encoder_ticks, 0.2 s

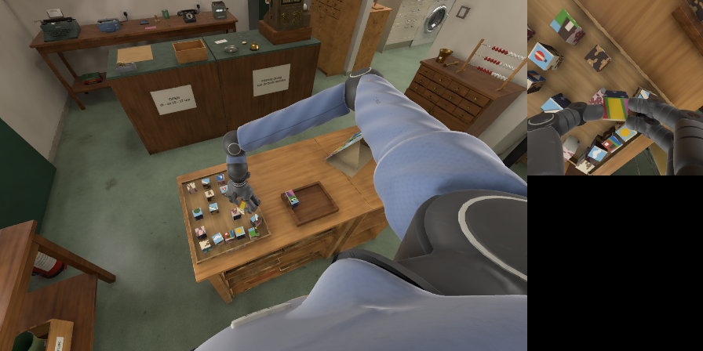R joints 76 41 -108 108 -66 -19 -61, 635 -202 107, 1 0 -100, -81 -58 -1, 32, tips 0 -27 159, 15 27 160, -15 27 160. Torso joints 908. Base. Head -28 50. Camera 126 -43 958, 56 -30 -77, -47 -88 0
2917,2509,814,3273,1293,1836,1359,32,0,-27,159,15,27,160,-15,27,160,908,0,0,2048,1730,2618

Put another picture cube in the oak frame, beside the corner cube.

2906,2563,829,3278,1290,1835,1559,17,0,-22,156,15,23,158,-15,23,159,908,0,0,2048,1731,2618
